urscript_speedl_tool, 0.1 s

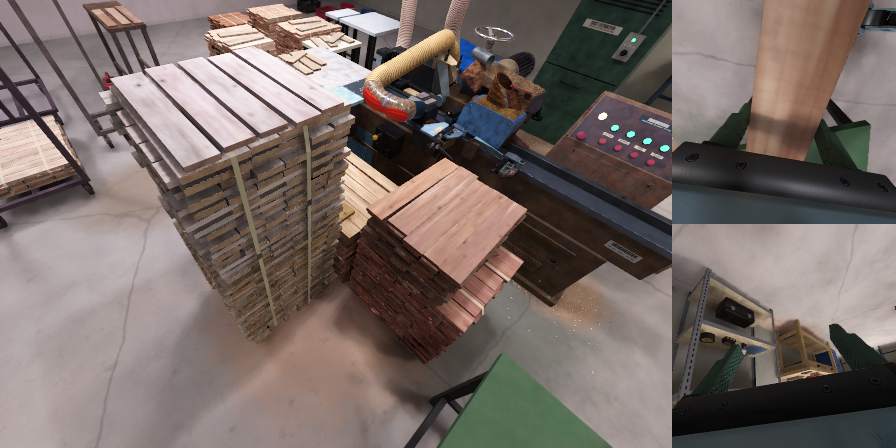R 1221 649 -1139, 59 79 15, -26 1 97, 110. L 998 816 -620, 0 100 0, -97 0 -26, 76. Base. Camera 996, 5 77 64, 100 -7 0

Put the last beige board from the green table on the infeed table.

speedl(in_tool([0.000, 0.000, 0.000, 0.00, 0.00, 0.00]), a=5) # right
rq_move(1) # right
speedl(in_tool([0.000, 0.000, 0.000, 0.00, 0.00, 0.00]), a=5) # left
rq_move(103) # left
set_base([0.154, -0.027, 0.16])
